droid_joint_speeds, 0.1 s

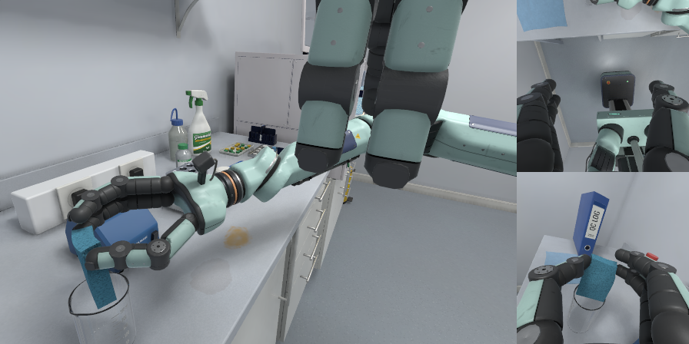R joints 10 79 53 69 45 19 -59, 815 220 1079, 41 91 -6, 88 -38 27, 39, tips 0 -31 177, 15 30 178, -15 31 178. L joints -19 16 1 80 -55 110 76, 536 189 1265, 0 0 -100, 0 -100 0, 152, tips 0 92 177, 15 -91 178, -15 -91 178. Torso joints 528. Camera 530 399 1290, 36 -85 -38, -91 -41 5

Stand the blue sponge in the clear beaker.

[0.08, 0.16, 0.06, 0.00, -0.05, 0.00, -0.13, 0.76, 0.000, 0.000, 0.000, 0.000, 0.000, 0.000, 0.000, 0.000, 0.000, 0.00, 0.00, 0.00, 0.00, 0.00, 0.00, 0.00, 0.00, 0.000, 0.000, 0.000, 0.000, 0.000, 0.000, 0.000, 0.000, 0.000, -0.001]
